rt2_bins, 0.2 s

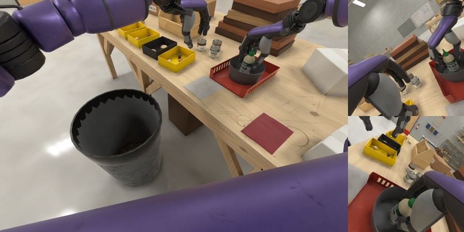R 834 -602 103, 5 2 -100, 96 28 6, 49, tips 25 43 218, 36 120 219, 7 115 219, -22 113 213, -48 117 191. L 923 -304 227, 21 -27 -94, -57 75 -34, 80, tips 26 -28 217, 42 -135 219, 11 -135 219, -17 -70 115, -37 -68 104. Camera 134 -17 567, 63 -14 -76, -21 -98 0

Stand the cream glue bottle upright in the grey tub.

0 128 128 128 128 128 128 204 128 125 129 128 129 128 128 129 128 128 128 128 128 128 128 128 128 128 128 128 128 133 128 128 128 128 128 128 128 128 128 128 128 128 128 128 128
